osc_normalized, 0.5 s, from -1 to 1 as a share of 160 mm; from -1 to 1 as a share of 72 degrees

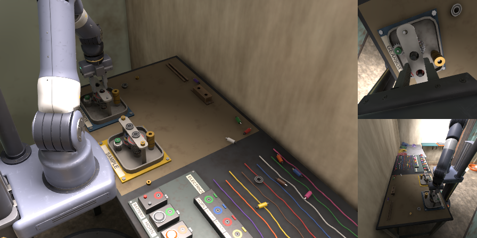R 293 345 108, 0 0 -100, 100 -1 0, 33. Base. Camera -48 -752 939, 40 63 -67, 85 -53 1

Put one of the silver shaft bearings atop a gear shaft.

[0.000, -0.002, 0.002, 0.000, 0.000, 0.000, 0.12, 0.000, 0.000, 0.000]
